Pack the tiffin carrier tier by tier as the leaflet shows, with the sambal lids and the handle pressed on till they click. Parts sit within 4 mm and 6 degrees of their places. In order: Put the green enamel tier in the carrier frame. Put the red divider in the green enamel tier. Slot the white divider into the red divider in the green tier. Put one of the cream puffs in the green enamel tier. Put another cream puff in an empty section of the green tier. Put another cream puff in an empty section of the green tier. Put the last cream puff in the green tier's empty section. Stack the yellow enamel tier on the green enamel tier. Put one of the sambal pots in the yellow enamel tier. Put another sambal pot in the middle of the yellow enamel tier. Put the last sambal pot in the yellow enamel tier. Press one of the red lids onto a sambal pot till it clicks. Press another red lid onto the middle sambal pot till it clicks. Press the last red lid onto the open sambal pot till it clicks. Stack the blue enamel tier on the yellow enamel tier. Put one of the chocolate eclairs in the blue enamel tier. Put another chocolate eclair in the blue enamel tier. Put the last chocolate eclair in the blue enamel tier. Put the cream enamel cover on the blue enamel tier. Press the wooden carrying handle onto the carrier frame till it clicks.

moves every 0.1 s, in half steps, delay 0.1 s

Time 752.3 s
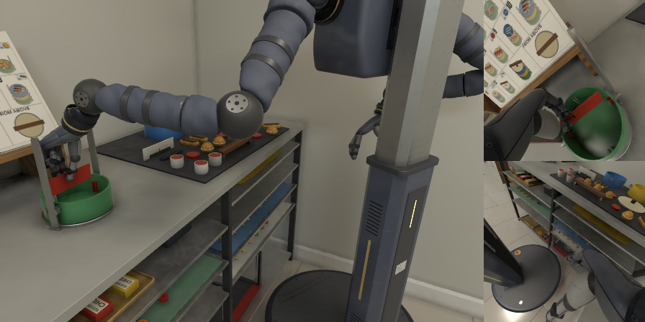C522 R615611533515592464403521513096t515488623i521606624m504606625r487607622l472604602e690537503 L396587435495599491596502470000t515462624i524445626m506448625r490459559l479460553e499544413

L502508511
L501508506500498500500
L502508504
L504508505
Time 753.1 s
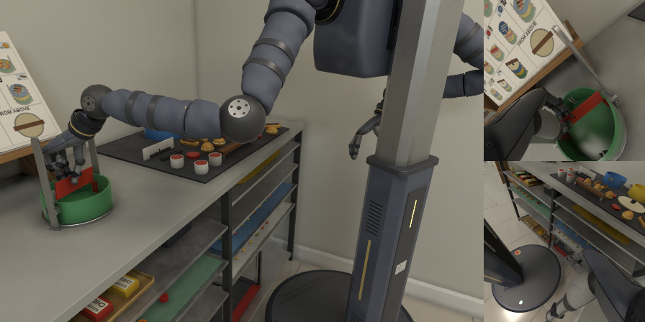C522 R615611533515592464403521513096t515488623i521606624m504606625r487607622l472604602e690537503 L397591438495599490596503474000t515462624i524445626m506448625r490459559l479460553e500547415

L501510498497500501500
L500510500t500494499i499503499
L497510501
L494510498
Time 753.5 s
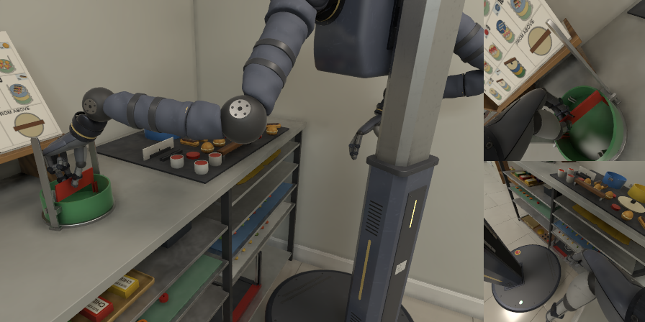C522 R615611533515592464403521513096t515488623i521606624m504606625r487607622l472604602e690537503 L397592438494599489596503474000t515462625i524446625m506448624r490459559l479460553e500547415

L493508500
L494508501
L496508500
L496508500
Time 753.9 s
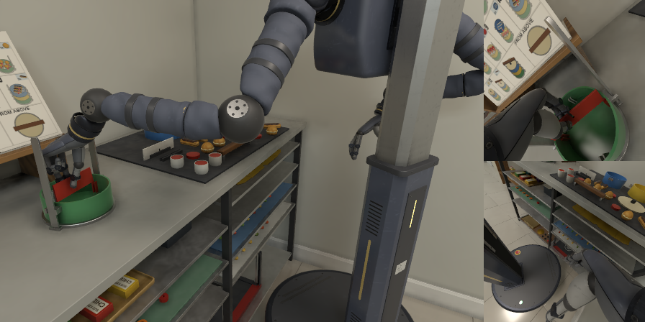C522 R615611533515592464403521513096t515488623i521606624m504606625r487607622l472604602e690537503 L396592438494599489596503474001t515463625i524446625m506448624r490459559l479460553e499547416

L498510499501500498500
L502514497503500499500
L501512498503502499500
L504508498503502499500
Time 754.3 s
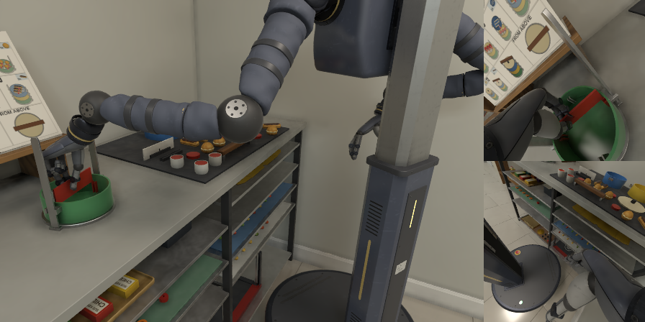C522 R615611533515592464403521513096t515488623i521606624m504606625r487607622l472604602e690537503 L396594438495599491596503474001t515463625i524446625m506448624r490459559l479460553e499547416

L506504499
L507502497502498501500
L504500498502496501500m500503499
L504502498500494500500e504498498
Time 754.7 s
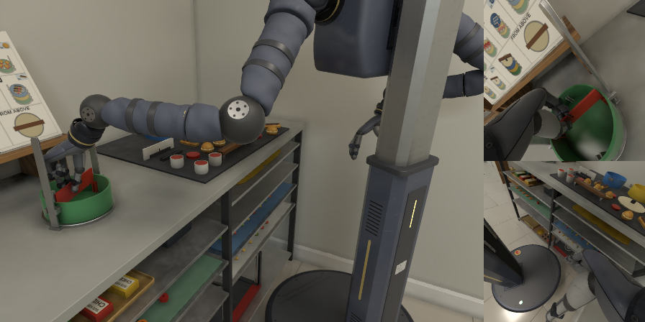C522 R615611533515592464403521513096t515488623i521606624m504606625r487607622l472604602e690537503 L397595437494600492596503474001t515462625i524446625m506448624r490459559l479460553e500548416

L504502500500494500500
L504500500500496500500
L503500499501498498500
hold
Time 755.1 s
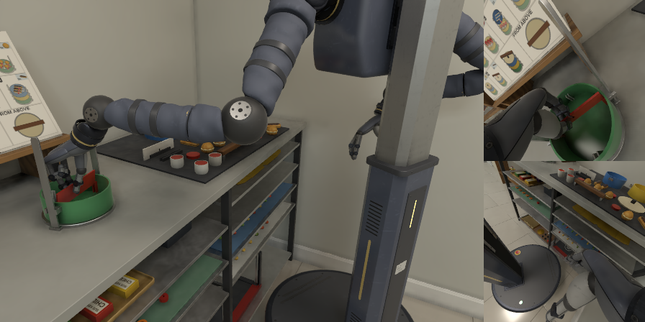C522 R615611533515592464403521513096t515488623i521606624m504606625r487607622l472604602e690536503 L398595437495600492597503477001t515463625i524446625m507448625r490459559l479460553e501548416

L498502499506504499500
L494502498507506500500
R500500500 L494502498507504500500
L496502500507502500500
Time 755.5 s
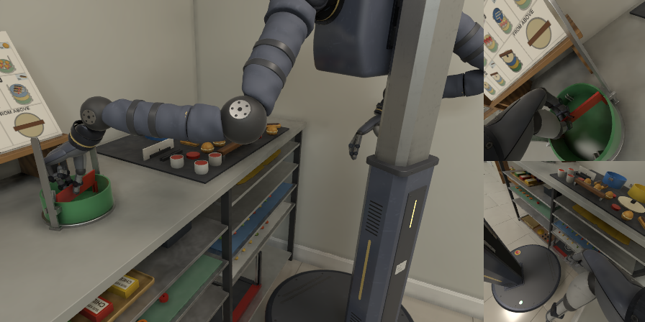C522 R615611533515592464403521513096t515488623i521606624m504606625r487607622l472604602e690536503 L397596437495600496597503475001t515463625i524446625m507448625r490459559l479460553e500547415

L498502499506502499500
hold
hold
hold
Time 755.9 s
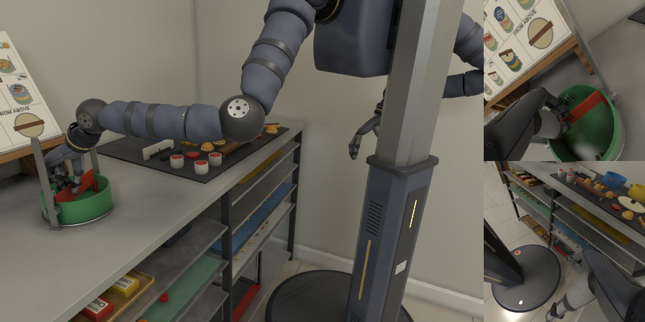C522 R615611533515592464403521513096t515488623i521606624m504606625r487607622l472604602e690537503 L397596437496600499596504474001t515463625i524446625m507448625r490459559l479460553e500547415

hold
L500510500
L501520498497500501500
L501524498
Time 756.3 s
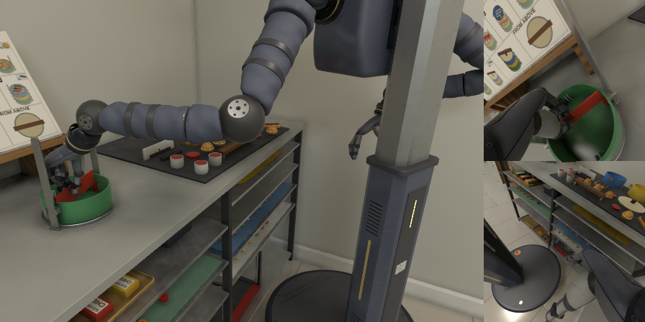C522 R615611533515592464403521513096t515488623i521606624m504606625r487607622l472604602e690537503 L397598437496600498596504474001t515463625i524446625m507448625r490459559l479460553e500547416

L500524500
L500518500
L500512500t500494498i500501499m500502499
L500506500t500498500i500501500m500501500
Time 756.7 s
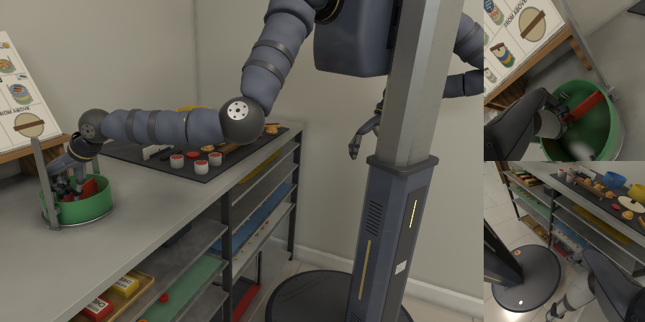C522 R615611533515592464403521513096t515488623i521606624m504606625r487607622l472604602e690536503 L397602437496600498596503474001t515462625i524446625m507448625r490459559l479460553e500548417

Lt500501500i500499500m500499500
Lt500502500i500498500m500498500
Lt500503500i500496500m500496500
Lt500504500i500495500m500496500
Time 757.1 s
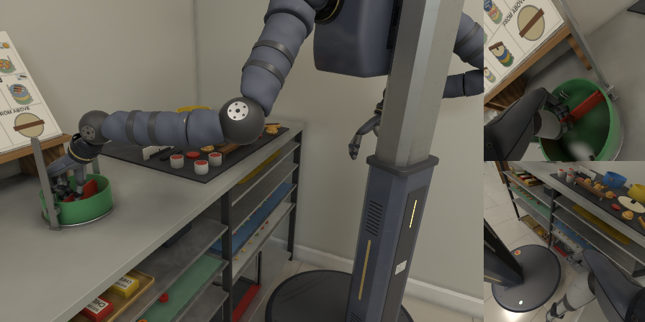C522 R615611533515592464403521513096t515488623i521606624m504606625r487607622l472604602e690536503 L397602437496600498596504474004t515464625i524444625m507446625r490459559l479460553e500548417

Lt500505499i500495500m500493500r500500502l500500502
Lt500503499r500502503l500500503
Lt500501499r501502503l500500503
Lr500501503
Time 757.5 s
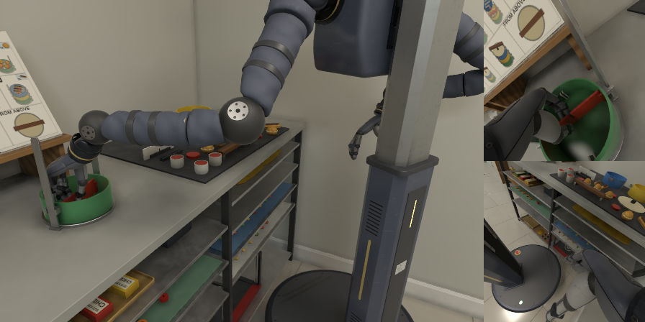C522 R615611533515592464403521513096t515488623i521606624m504606625r487607622l472604602e690536503 L397602437496600498596504474015t515469625i524439625m507439625r490460562l478460556e500548417

Lr500500502l500500502
Lr500500502
hold
Lr500499502
Ll501501502
L502496501
L503482502l500501501
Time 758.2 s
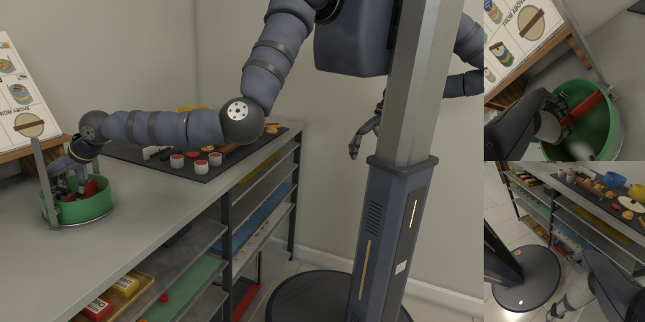C522 R615611533515592464403521513096t515488623i521606624m504606625r487607622l472604602e690537503 L397602437496600498596504474015t515468624i524439625m507438625r490460566l479461560e500548417

L508468505
L526454519500502500500
L546450532501504498500i500499500m500499500
L567458548502506497500l501500500
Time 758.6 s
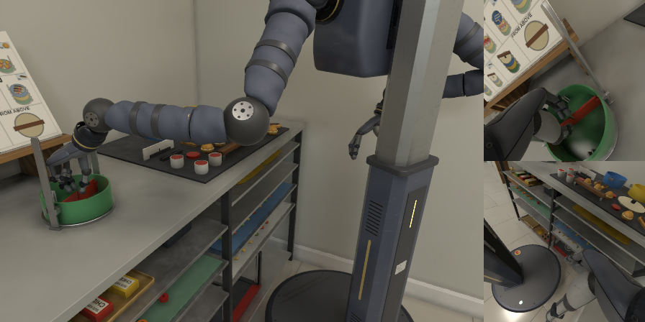C522 R615611533515592464403521513096t515488623i521606624m504606625r487607622l472604602e690537503 L402594441496600498596504472015t515468624i524438625m507438625r490460566l478461560e504548414

L579468558504506498500
L586480563504506498500
L586488565504506498500
L583492570503508495500
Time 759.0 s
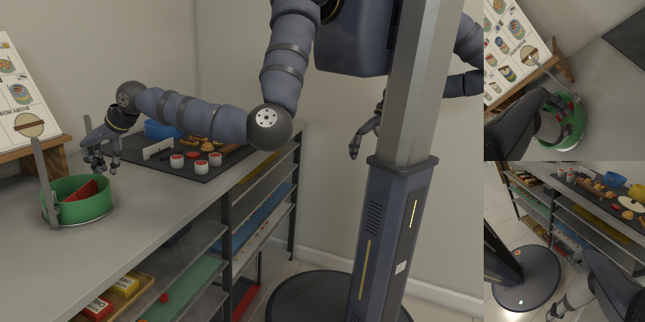C522 R615611533515592464403521513096t515488623i521606624m504606625r487607622l472604602e690537503 L420588454497600500595503468016t515468624i524438625m507437625r490460566l479461560e516551413

L580494575503508495500
L567496584505508496500
L555496592505508496500
L537494600505510496500
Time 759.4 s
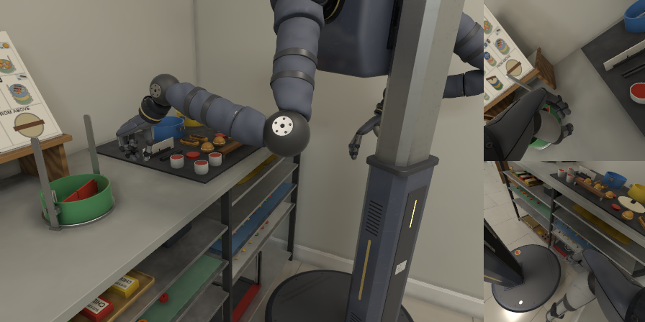C522 R615611533515592464403521513096t515488623i521606624m504606625r487607622l472604602e690537503 L435587472499600503593502463016t515468624i524438625m507437625r490460566l479461560e522555417

L520492606504510498500
L501492608504508498500
L487494608504508498500
L475494605504508498500
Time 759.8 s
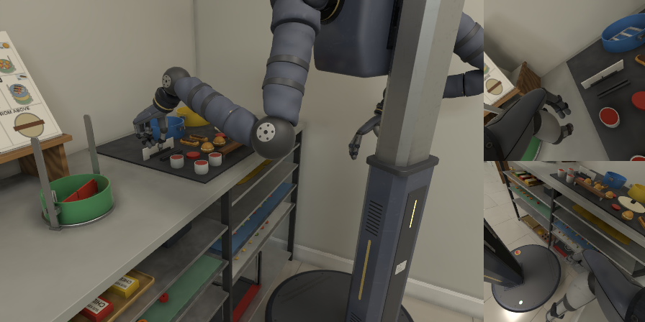C522 R615611533515592464403521513096t515488623i521606624m504606625r487607622l472604602e690536503 L436586495501600506590502457016t515468624i524438625m507437625r490460566l479461560e513560428

L469496604505508496500
L464498603504506498500
L464502600504506498500
L469508589504506498500
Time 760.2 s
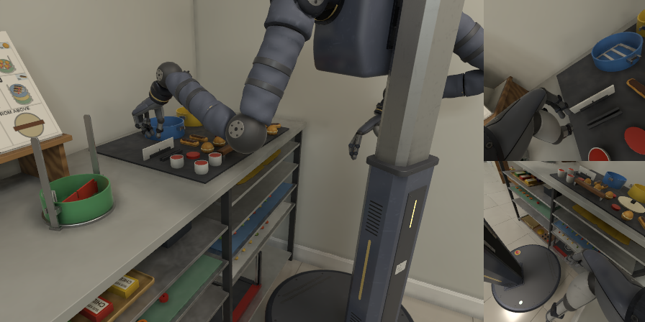C522 R615611533515592464403521513096t515488623i521606624m504606625r487607622l472604602e690536503 L429585517504600508588500453016t515468624i524438625m507437625r490460566l479461560e500562444

L475516572
L485522545502502501500
L493520522502502501500
L500514507
